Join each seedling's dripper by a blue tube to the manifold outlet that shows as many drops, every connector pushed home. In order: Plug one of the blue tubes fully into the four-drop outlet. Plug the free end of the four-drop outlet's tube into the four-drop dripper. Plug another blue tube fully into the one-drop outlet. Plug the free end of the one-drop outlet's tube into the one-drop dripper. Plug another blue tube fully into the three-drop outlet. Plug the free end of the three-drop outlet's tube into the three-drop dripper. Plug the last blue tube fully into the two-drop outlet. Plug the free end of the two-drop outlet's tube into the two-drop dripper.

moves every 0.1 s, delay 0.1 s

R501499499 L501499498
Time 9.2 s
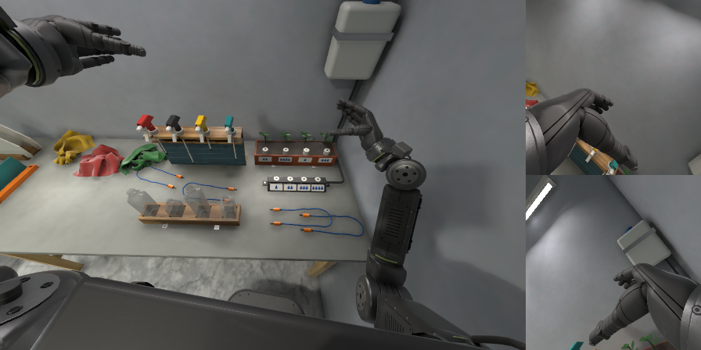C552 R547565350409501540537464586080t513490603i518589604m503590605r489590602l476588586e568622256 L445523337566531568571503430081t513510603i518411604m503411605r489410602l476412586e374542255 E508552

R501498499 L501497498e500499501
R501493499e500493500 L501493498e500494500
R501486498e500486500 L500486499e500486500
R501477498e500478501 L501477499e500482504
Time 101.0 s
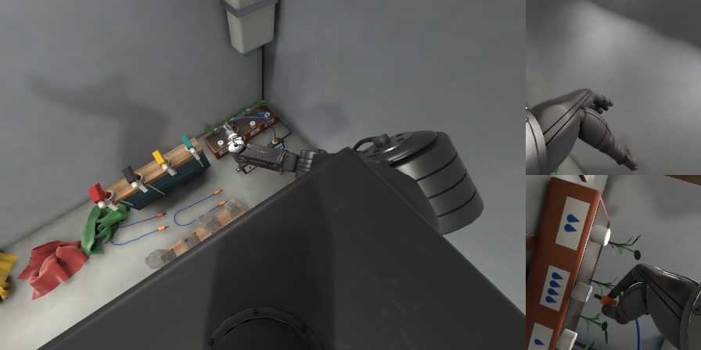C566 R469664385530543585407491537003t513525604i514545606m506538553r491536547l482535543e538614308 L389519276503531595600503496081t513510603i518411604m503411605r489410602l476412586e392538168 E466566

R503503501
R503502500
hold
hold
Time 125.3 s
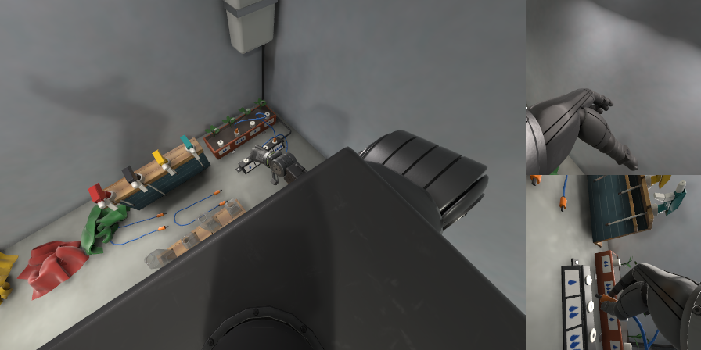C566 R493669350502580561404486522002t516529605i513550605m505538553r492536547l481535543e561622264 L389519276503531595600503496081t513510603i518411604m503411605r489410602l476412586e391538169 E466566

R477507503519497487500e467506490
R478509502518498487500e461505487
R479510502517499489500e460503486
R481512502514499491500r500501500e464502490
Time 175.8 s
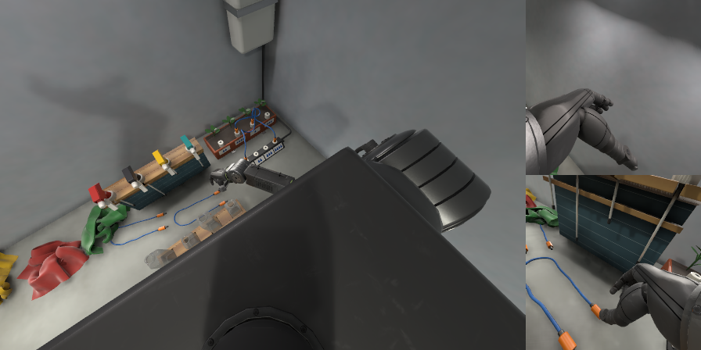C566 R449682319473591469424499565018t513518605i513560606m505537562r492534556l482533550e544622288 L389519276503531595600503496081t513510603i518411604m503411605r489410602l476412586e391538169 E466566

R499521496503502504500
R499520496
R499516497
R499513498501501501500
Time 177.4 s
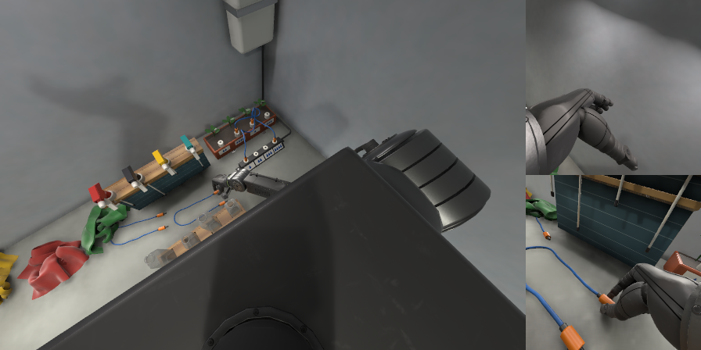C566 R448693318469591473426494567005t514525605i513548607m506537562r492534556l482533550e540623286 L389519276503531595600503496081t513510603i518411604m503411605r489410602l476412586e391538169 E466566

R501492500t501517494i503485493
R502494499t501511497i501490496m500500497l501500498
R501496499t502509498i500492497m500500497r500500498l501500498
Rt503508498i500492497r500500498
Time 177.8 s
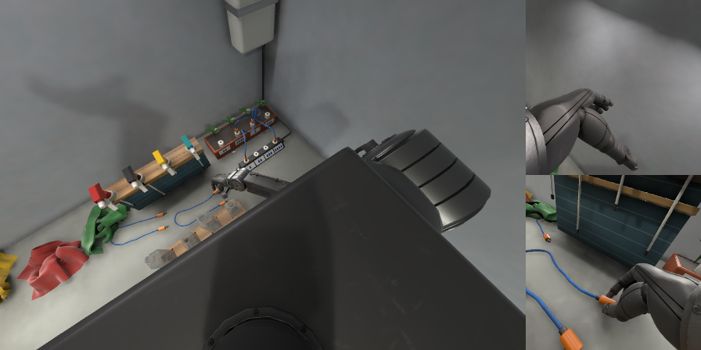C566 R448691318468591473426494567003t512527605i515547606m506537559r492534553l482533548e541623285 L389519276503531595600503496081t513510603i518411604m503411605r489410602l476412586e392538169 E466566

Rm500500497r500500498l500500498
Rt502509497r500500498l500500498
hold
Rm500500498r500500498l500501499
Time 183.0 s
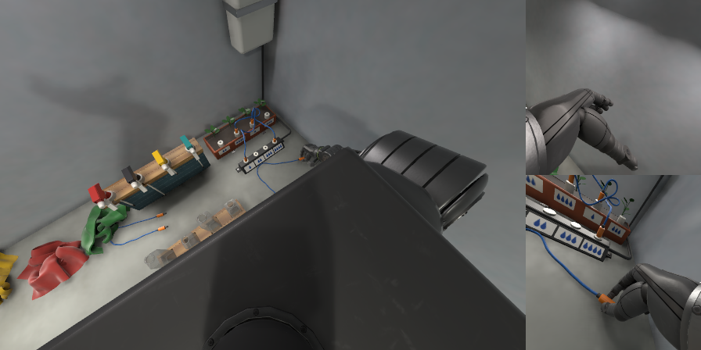C566 R550690361481598499464494593003t515527605i513548606m506538552r492536547l482535543e594599292 L389519276503531595600503496081t513510603i518411604m503411605r489410602l476412586e391538169 E466566

hold
R498501499501500497500
R499503499502501494500
R499505499503502491500
R500505499504503489500t500508498i501491497
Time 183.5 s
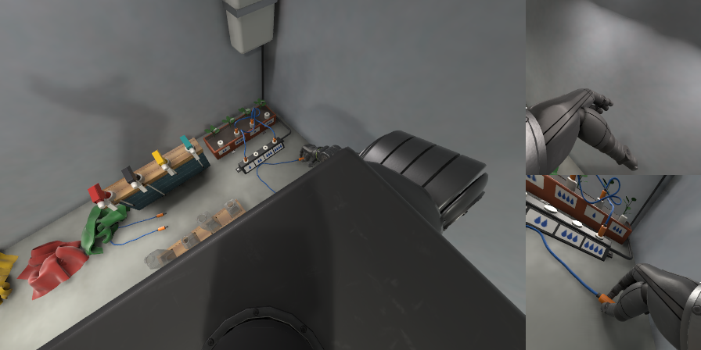C566 R550691360485599501465494593003t515527605i513548606m506538552r492536547l482535543e593601289 L389519276503531595600503496081t513510603i518411604m503411605r489410602l476412586e391538168 E466566

R500504499503503491500t500503499i500497499
Rt500499500i500501500
Rt500499500
Rt500498500i500502500
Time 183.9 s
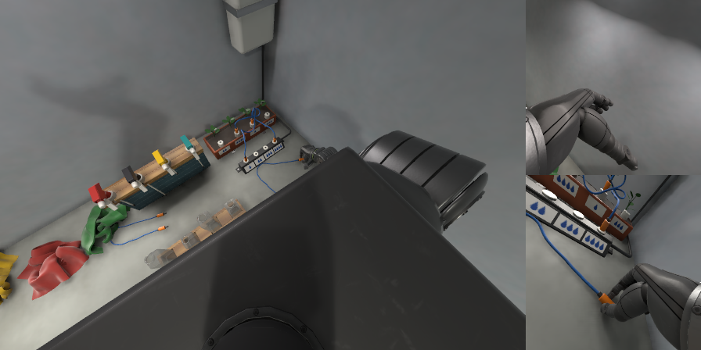C566 R550692361494600504467495594006t515525605i513549606m506538552r492536547l482535543e587609282 L389519276503531595600503496081t513510603i518411604m503411605r489410602l476412586e391538169 E466566

Rt500498500i500502500
Rt500494500i499507500m500500501r500499501l500499501
Rt499496500m500497503r500499504
Rt499499500m500500505r500499503l500499502
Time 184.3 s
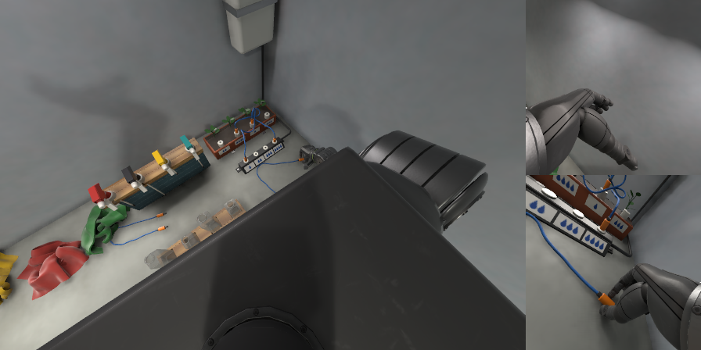C566 R550693361494600504467495594012t514521605i513555606m506537553r492535549l482535544e587609281 L389519276503531595600503496081t513510603i518411604m503411605r489410602l476412586e391538169 E466566

Rt499501500m499499507r500499505l501499505
Rt499501500r500499504l501499504
R500499499501500497500m500501503r500499504l500500503
R499500499502501494500m500500502l500500501
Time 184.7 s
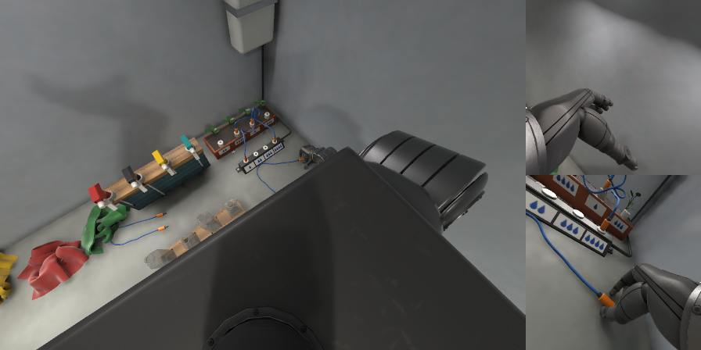C566 R550693361494600504467494594012t513521605i512557606m505536560r492534553l482533548e587609281 L389519276503531595600503496081t513510603i518411604m503411605r489410602l476412586e391538169 E466566

R498500499503502489500m500500502l500500501
R497500499504504484500m500500502r500500501
R497500498505505480500
R497500498505506477500
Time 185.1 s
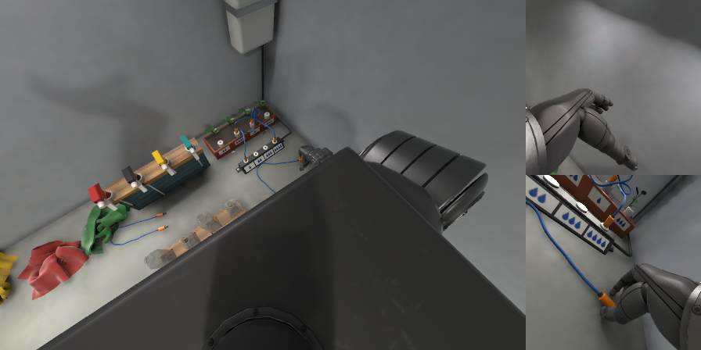C566 R550693361510599508469496595012t513521605i512557606m505537562r492534555l482533549e578615274 L389519276503531595600503496081t513510603i518411604m503411605r489410602l476412586e391538169 E466566

R497500498505506476500l500499501
R496500499505506476500
R496501499505506476500e464512494
R496502499505506476500e475507504
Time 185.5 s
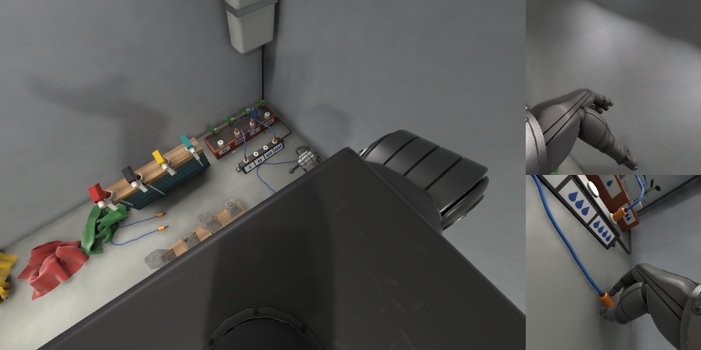C566 R550693360537592511475498597012t513522605i512557606m505537562r492534556l482533550e563621269 L389519276503531595600503496081t513510603i518411604m503411605r489410602l476412586e391538169 E466566

R497502499504506476500e485504512
R498502499504506476500e488502517
R498501500503506478500e489502520
R498501500503505479500e489501522
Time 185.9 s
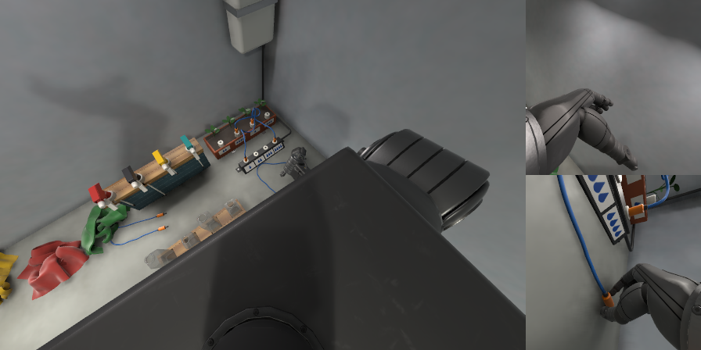C566 R549693360561578512481500598012t513522605i512557606m505537562r492534556l482533550e559623274 L389519276503531595600503496081t513510603i518411604m503411605r489410602l476412586e391538169 E466566

R498500501502504484500
R499500500502503489500e494499515
R500499500501501494500
hold
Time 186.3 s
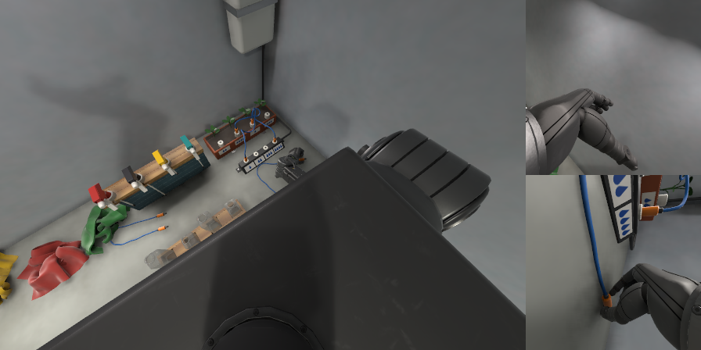C566 R549693360573568511485500599012t513522605i512557606m505537562r492534556l482533550e556623278 L389519276503531595600503496081t513510603i518411604m503411605r489410602l476412586e391538168 E466566

hold
hold
hold
hold
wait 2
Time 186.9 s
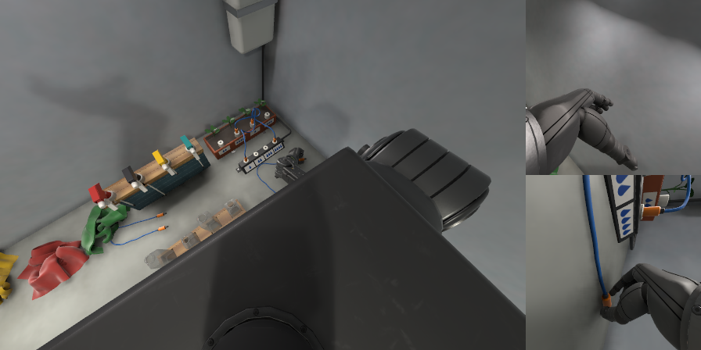C566 R549693360574567511485500599012t513522605i512557606m505537562r492534556l482533550e556623279 L389519276503531595600503496081t513510603i518411604m503411605r489410602l476412586e391538168 E466566

R502501499
hold
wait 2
R501500499502498500500
R501500498504496501500
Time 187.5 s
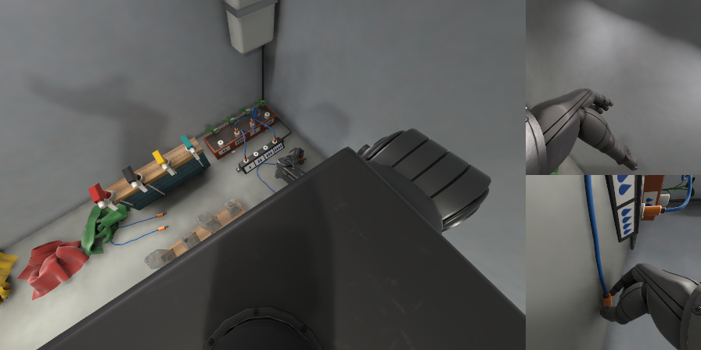C566 R549693360574567511485500599012t513522605i512557606m505537562r492534556l482533550e557623279 L389519276503531595600503496081t513510603i518411604m503411605r489410602l476412586e391538168 E466566

R501500498505495501500
R501500497506494501500t500504500i501495500
Rt500506500i501493500
R501501498t500506500i501493500
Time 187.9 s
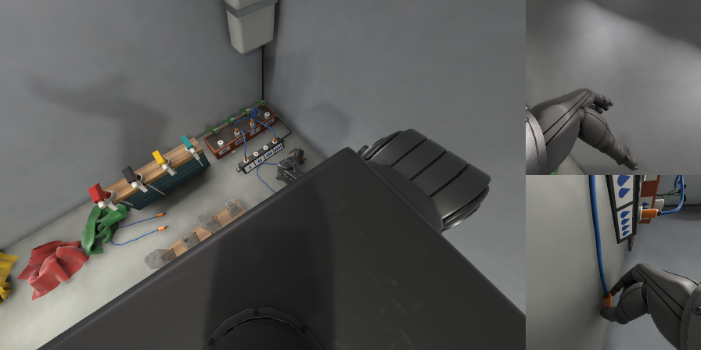C566 R549693360572567518480495598011t513522605i513556606m505537562r492534556l482533550e558622278 L389519276503531595600503496081t513510603i518411604m503411605r489410602l476412586e391538168 E466566

R501501500t500506500i501493500
R501501500t500502499i500496499
Rt501506498i501492497r500500499
Rt502511496i502487495m500500497r500500498l501500498
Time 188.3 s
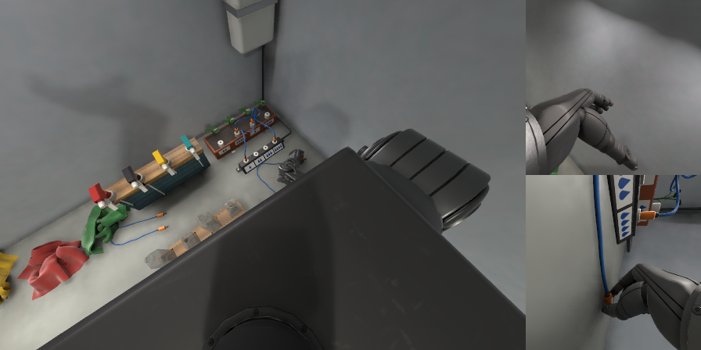C566 R549693360572566521478493597004t512527605i513550607m505537562r492534556l482533550e559622277 L389519276503531595600503496081t513510603i518411604m503411605r489410602l476412586e391538168 E466566

R501496500t502513496r500500497
R501491499t502513496
R501483499m500500497r500500498l501500498
R501478499i502487495r500500498
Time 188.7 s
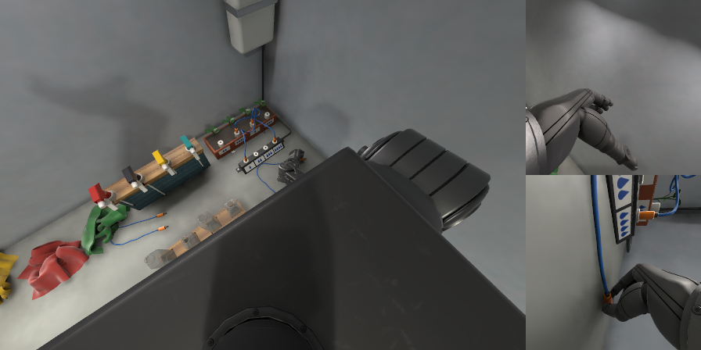C566 R549692360572566521478493597003t513528604i514549606m505537559r492534553l483533548e560622277 L389519276503531595600503496081t513510603i518411604m503411605r489410602l476412586e391538168 E466566

R501479500m500500497r500500498l500500498
R501483500
Rt502514495i502487495m500500498r500500498l500500498
R501495500m500500498r500500498
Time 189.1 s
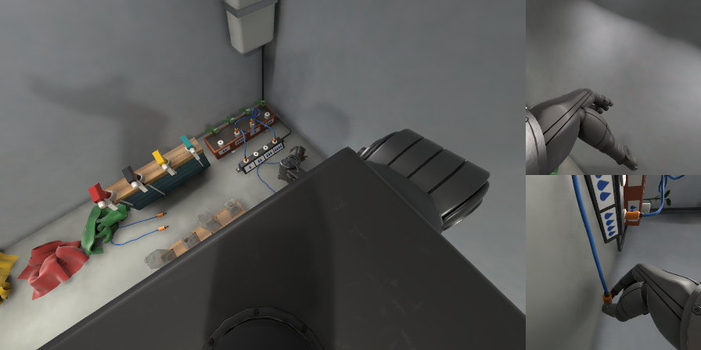C566 R549685360572566521478493597003t513527604i513549605m506537556r492533551l482533546e563621274 L389519276503531595600503496081t513510603i518411604m503411605r489410602l476412586e391538168 E466566

Ri503486495m500500498r500500498l500501498
Rt502514495m500500498r500501498
Rt501515495i502485494
Rm500501499l500501499
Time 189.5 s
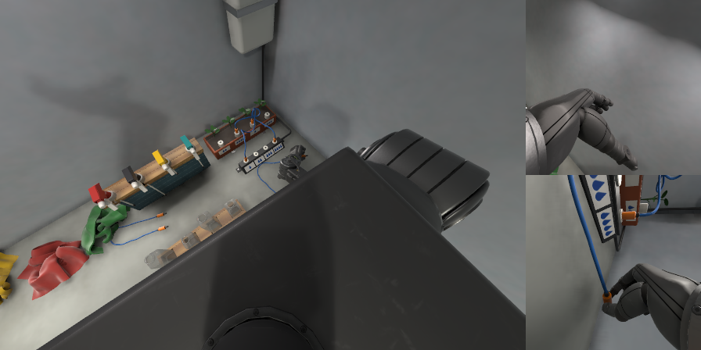C566 R549685360572566521478493597002t513528604i515549606m506537554r492534549l482533544e563621274 L389519276503531595600503496081t513510603i518411604m503411605r489410602l476412586e391538168 E466566

Rt502515495r499501499
Ri503484494
hold
R500497500500500502500t502516495r500501499l500501500
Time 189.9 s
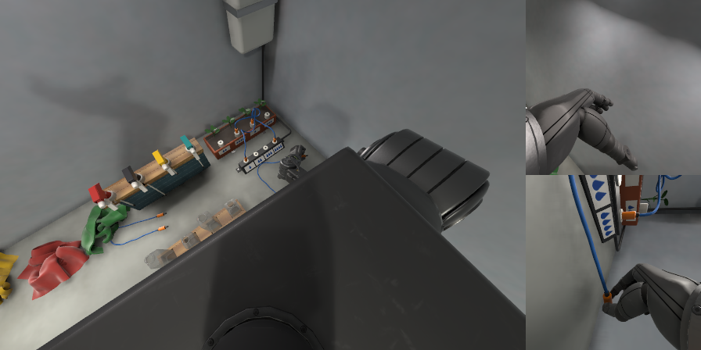C566 R549685360572566521478493597003t513528604i513549606m506538553r491535547l482534543e563621274 L389519276503531595600503496081t513510603i518411604m503411605r489410602l476412586e391538168 E466566

R499492500499501504500
R497485501499502509500
R494478503498503514500r500501500
R490475504497504519500
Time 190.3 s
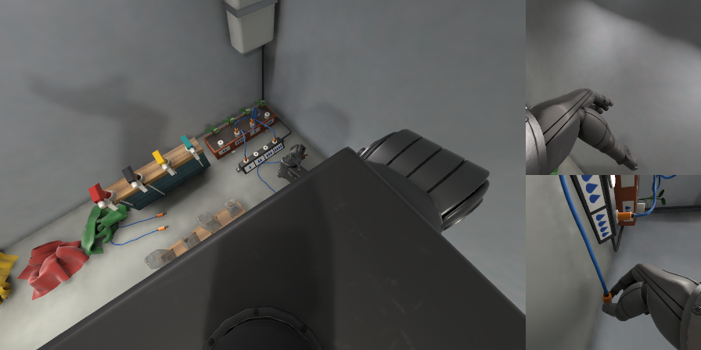C566 R549683360569569520479493598002t513528604i514549606m506538553r492536547l482535543e564621273 L389519276503531595600503496081t513510603i518411604m503411605r489410602l476412586e391538168 E466566

R486475505497504522500
R484478505497504524500
R483481506497504524500
R483484507497505524500
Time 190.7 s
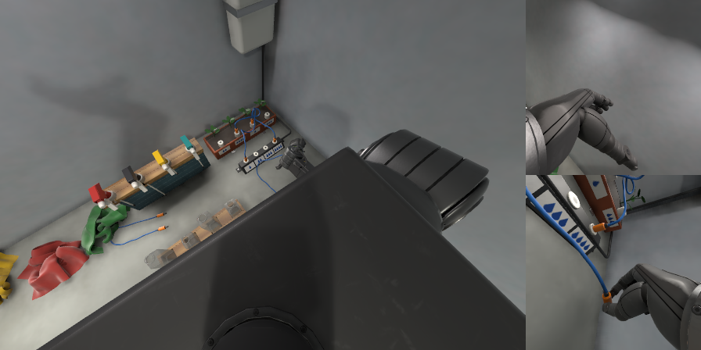C566 R543675362549586514486492599002t513528604i514549606m506538553r492536547l482535543e566620272 L389519276503531595600503496081t513510603i518411604m503411605r489410602l476412586e391538168 E466566

R483487507497505524500
R482489507498505525500
R482491506498504525500
R482492506499504525500t503515495
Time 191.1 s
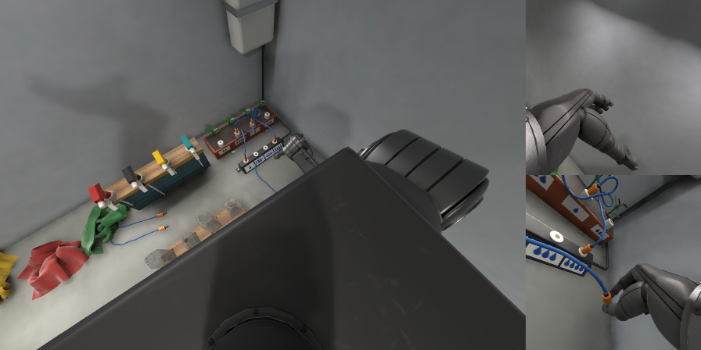C566 R537671363527596509493493600002t513528604i514549606m506538553r492536547l482535543e566621273 L389519276503531595600503496081t513510603i518411604m503411605r489410602l476412586e391538168 E466566

R482494506499504524500
R482496507499505524500
R481497506499504524500e500500503
R481499506499504525500
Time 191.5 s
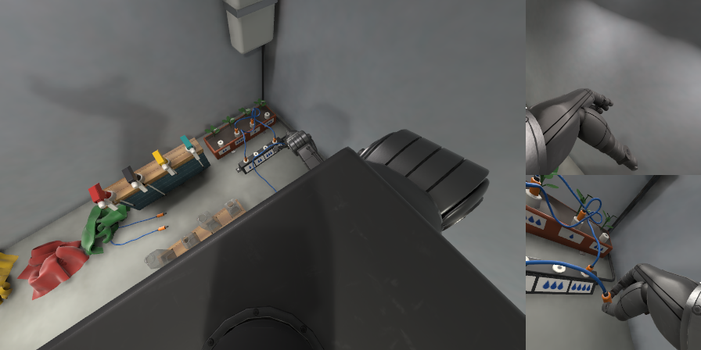C566 R528669366496600506501494600003t513528605i514549606m506538553r492536547l482535543e565621273 L389519276503531595600503496081t513510603i518411604m503411605r489410602l476412586e391538168 E466566

R481500506500504525500
R481501507500504525500
R481502506501504525500
R480504506501504525500
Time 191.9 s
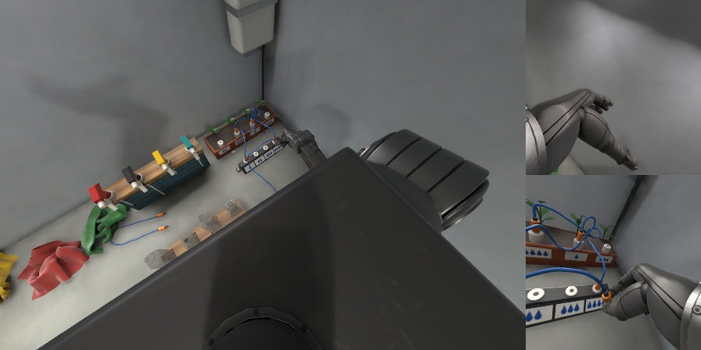C566 R521669368469595507507495600003t513528605i514549606m506538553r492536547l482535543e564621274 L389519276503531595600503496081t513510603i518411604m503411605r489410602l476412586e391538168 E466566

R479506506501504525500
R479509506501504524500
R480510506502503523500
R482512505502503519500
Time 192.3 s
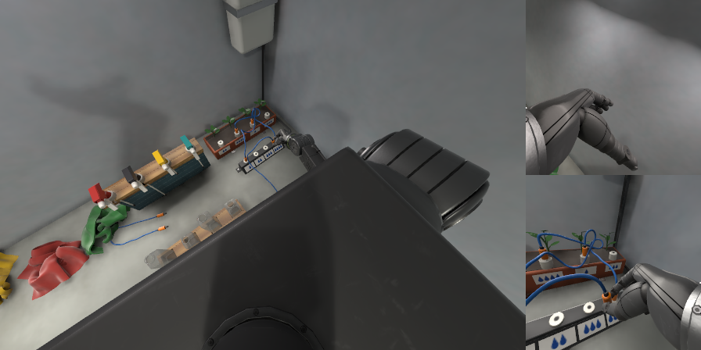C566 R513671370446584509512497599003t513528605i514549606m506538553r492536547l482535543e564621275 L389519276503531595600503496081t513510603i518411604m503411605r489410602l476412586e391538168 E466566

R484513504502502515500
R487514503501502510500
R491513502
R495510501
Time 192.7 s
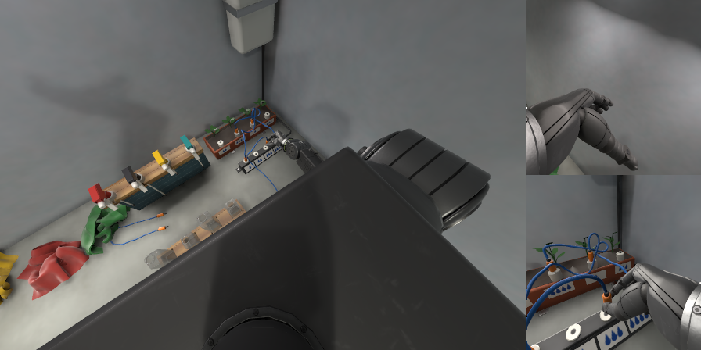C566 R506675372431571512515498599003t513528605i514549606m506538553r492536547l482535543e563621280 L389519276503531595600503496081t513510603i518411604m503411605r489410602l476412586e391538168 E466566

hold
hold
hold
hold
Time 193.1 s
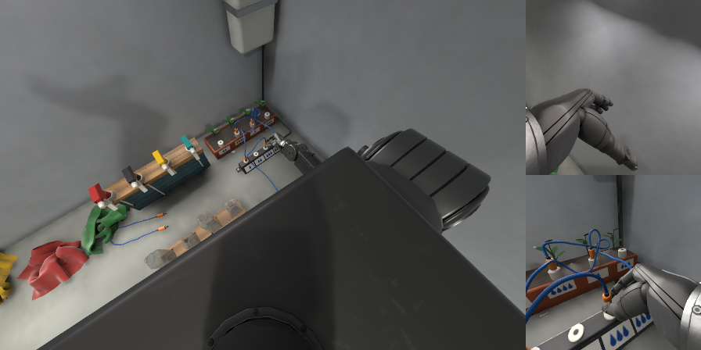C566 R505677372430571513516498599003t513528605i514549606m506538553r492536547l482535543e562621281 L389519276503531595600503496081t513510603i518411604m503411605r489410602l476412586e391538168 E466566

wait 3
R501500500
R501501499
R502503499
R503504499
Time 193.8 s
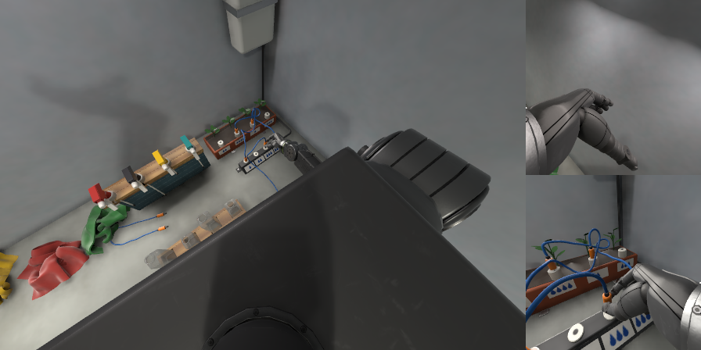C566 R505678372431571513516498599003t513528605i514549606m506538553r492536547l482535543e562621281 L389519276503531595600503496081t513510603i518411604m503411605r489410602l476412586e391538168 E466566

hold
R502502499
hold
hold
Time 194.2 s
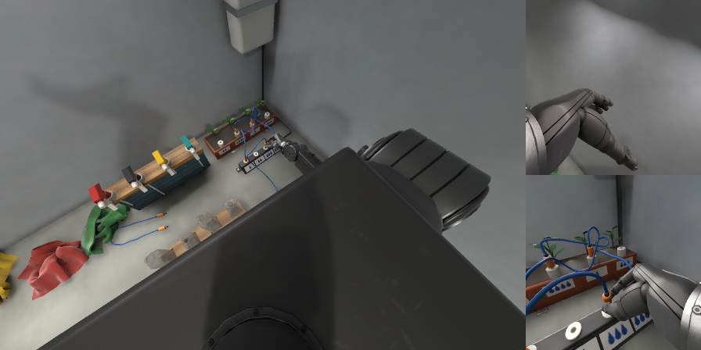C566 R506679372431571513516498599003t513528605i514549606m506538553r492536547l482535543e563621282 L389519276503531595600503496081t513510603i518411604m503411605r489410602l476412586e391538168 E466566

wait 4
R501501499
R501502499
R501502499
R501502499
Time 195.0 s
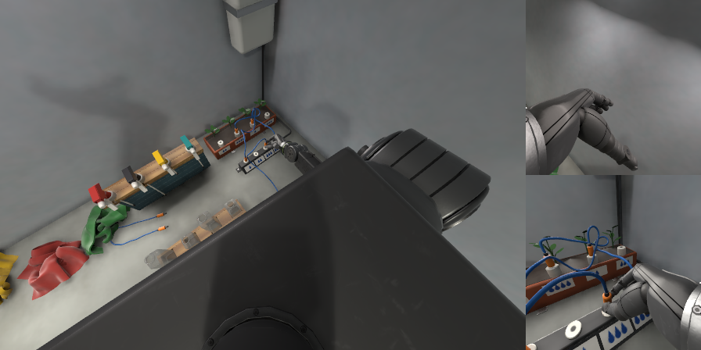C566 R506679372431571513516498599003t513528605i514549606m506538553r492536547l482535543e563621282 L389519276503531595600503496081t513510603i518411604m503411605r489410602l476412586e391538168 E466566

R501502500
hold
hold
hold
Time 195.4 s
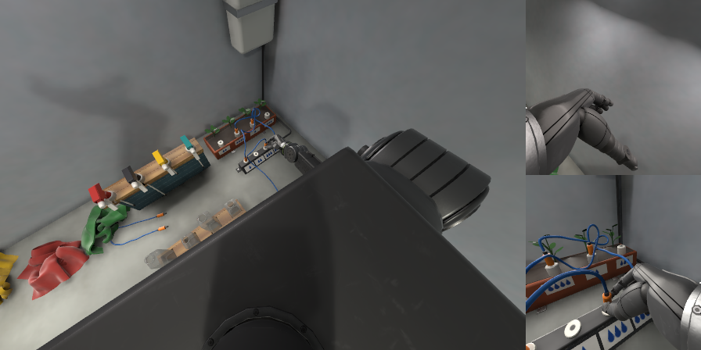C566 R506680372430571513516498599003t514528605i514549606m506538553r492536547l482535543e563620282 L389519276503531595600503496081t513510603i518411604m503411605r489410602l476412586e391538168 E466566

R501501499t503522491i503478489
R501502499t504525489i505475487
R501504499t504527488i505474486
R500505500
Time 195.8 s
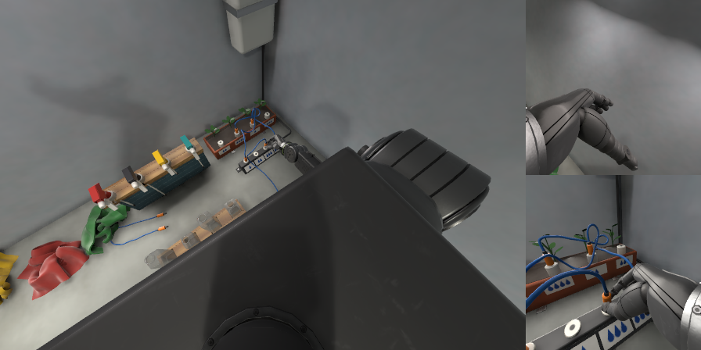C566 R506680372430571513516498599002t515528605i513548605m506538553r492536547l482535543e563620283 L389519276503531595600503496081t513510603i518411604m503411605r489410602l476412586e391538168 E466566

R500507499t502527488i505475487
R500507499
hold
R500504499
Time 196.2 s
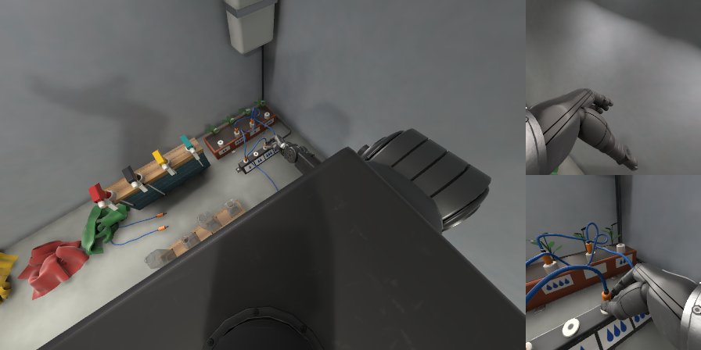C566 R506682373430571513516497599001t517529605i514548605m506538553r492536547l482535543e563620284 L389519276503531595600503496081t513510603i518411604m503411605r489410602l476412586e391538169 E466566

hold
Rt499526488i505474487
hold
hold
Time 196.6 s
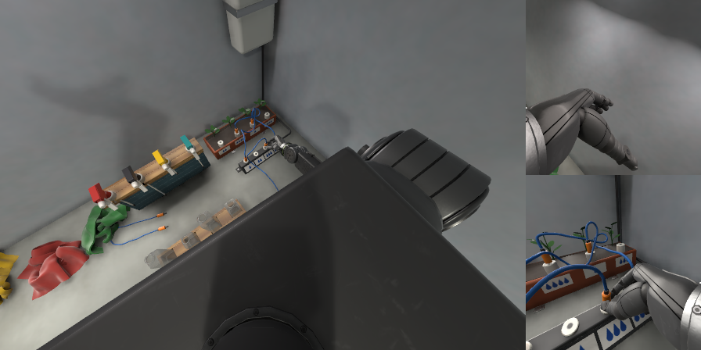C566 R506682373430571513516497599001t517529605i514548605m506538553r492536547l482535543e563620284 L389519276503531595600503496081t513510603i518411604m503411605r489410602l476412586e391538169 E466566

R499501499
R499500499t498520492i504479491
Rt499507498i501493498
R500500499t501499500i501500500
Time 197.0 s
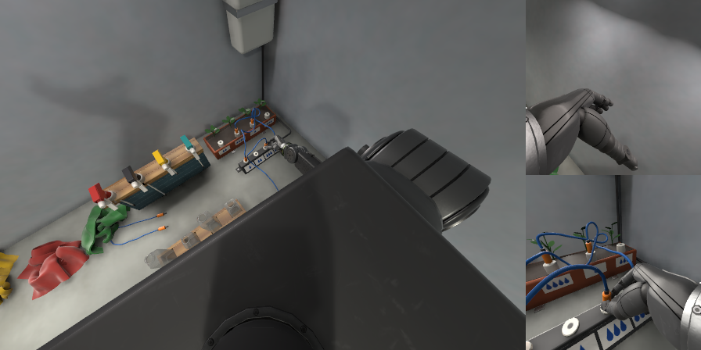C566 R506681373430571513516498599001t516529604i513549606m506538553r492536547l482535543e563620284 L389519276503531595600503496081t513510603i518411604m503411605r489410602l476412586e391538169 E466566

Rt501499500i500501500
Rt501498500i500501500
Rt500498500i499501500
Rt499494500i499505499m500500501r500499501l500499501
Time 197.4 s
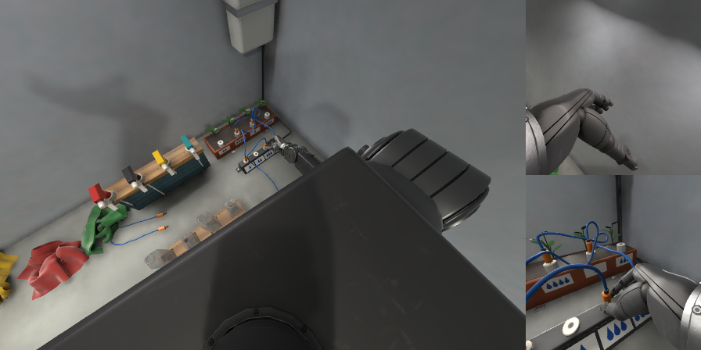C566 R506682372431571513516498599006t517526605i513552606m506538553r492536547l482535543e563620283 L389519276503531595600503496081t513510603i518411604m503411605r489410602l476412586e391538168 E466566

Rt497493500i499508499m500500502r500500503l500500502
Rt497495500i500507499m500499503r500499503l500499503
Rt497498500i500503500m500499506r500497504
Rr500498505l501498504
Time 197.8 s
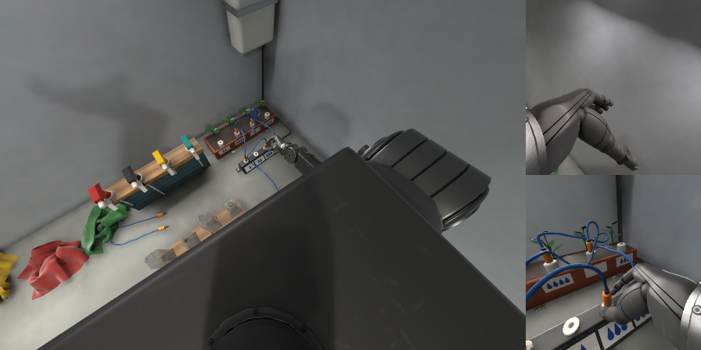C566 R506682372431571512516498599015t514520605i513559605m506537556r492535550l481535545e563620283 L389519276503531595600503496081t513510603i518411604m503411605r489410602l476412586e391538168 E466566

R500497500m500500505
R500495500m500500502r500501503
R499490499m500500502l500500502
R498486499500500499500r500500501
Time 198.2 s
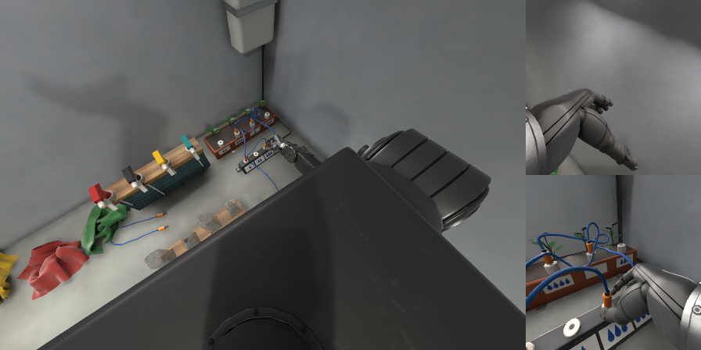C566 R506680372431571512516498599015t513520605i513559605m506537561r492534555l482533549e563620282 L389519276503531595600503496081t513510603i518411604m503411605r489410602l476412586e391538168 E466566

R498486499499499494500
R499490499498499487500
R500493500497499482500e478506491
R501494500496500480500e482504496
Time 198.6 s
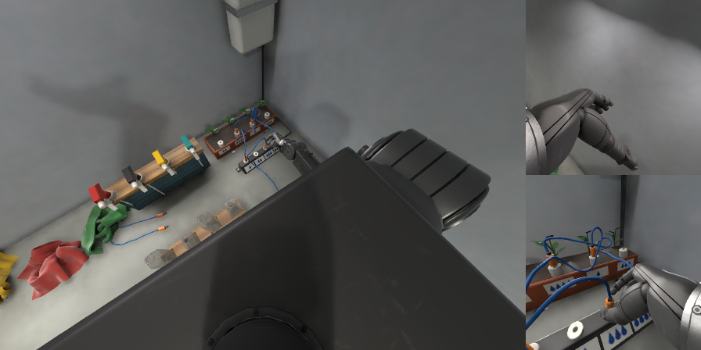C566 R505677372439579510514498599015t513520605i513558605m506537562r492534555l482533550e557622279 L389519276503531595600503496081t513510603i518411604m503411605r489410602l476412586e391538168 E466566

R501494500496500479500e489502503
R501494501496500479500e493501507
R501495500496500480500e497499511
R501495500497500482500e500498513
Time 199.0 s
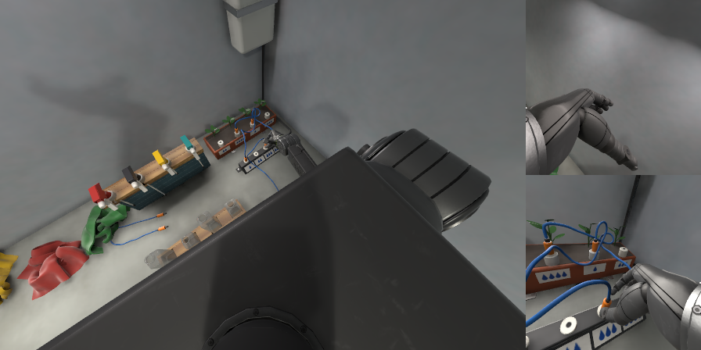C566 R506675372459591506514499599015t513520605i513558605m506537562r492534555l482533550e555623280 L389519276503531595600503496081t513510603i518411604m503411605r489410602l476412586e391538169 E466566

R501496500497500486500
R501497500498500490500
hold
hold
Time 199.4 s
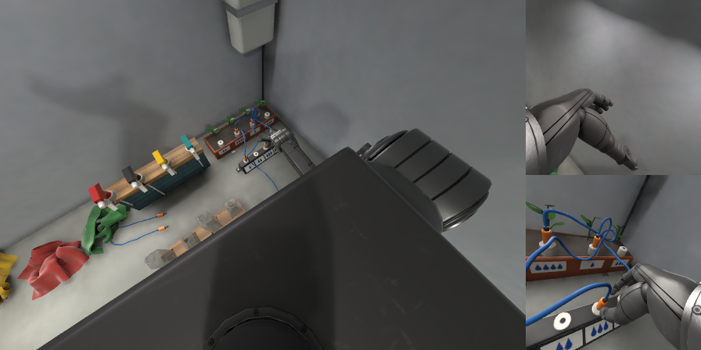C566 R507675372472596504514500599015t513520605i513558605m506537562r492534555l482533550e554622283 L389519276503531595600503496081t513510603i518411604m503411605r489410602l476412586e391538168 E466566

hold
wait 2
R500500501t499502500i500498500
R499500501t500507499i501494499m500500499r500500499l500500499
R498500502t500503500i500498500m499500501r500500501l501500500
